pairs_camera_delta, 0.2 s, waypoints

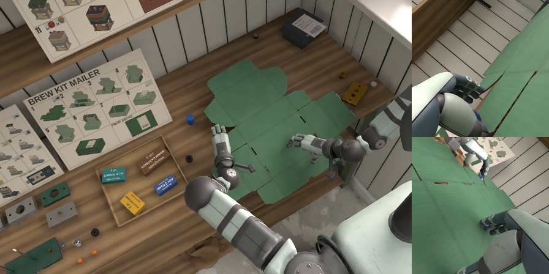R 326 54 1288, -14 34 93, -80 -59 10, 81, tips 13 -10 103, 18 88 105, 3 88 105, -10 89 102. L 58 4 1329, -3 -18 98, 20 96 18, 60, tips 12 -3 105, 18 -76 106, 3 -76 105, -10 -76 102. Base. Camera 2030, -13 -50 -85

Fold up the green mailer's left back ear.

R: position x=+0 y=+2 z=+2 rotation rx=-3.4 ry=+3.6 rz=-1.6 grip=-1 thumb thumb_x=+1 thumb_y=+5 thumb_z=+0 index index_x=+0 index_y=+1 index_z=+0 middle middle_x=+0 middle_y=-1 middle_z=+0 ring ring_x=+0 ring_y=-1 ring_z=+0 | L: position x=+0 y=+0 z=+1 rotation rx=-0.4 ry=+0.0 rz=-0.4 grip=+2 thumb thumb_x=+1 thumb_y=+1 thumb_z=-1 index index_x=+0 index_y=+1 index_z=+0 middle middle_x=+0 middle_y=+0 middle_z=+0 ring ring_x=+0 ring_y=-1 ring_z=+0 | base forward=+1 left=+1 turn_left=+0.0
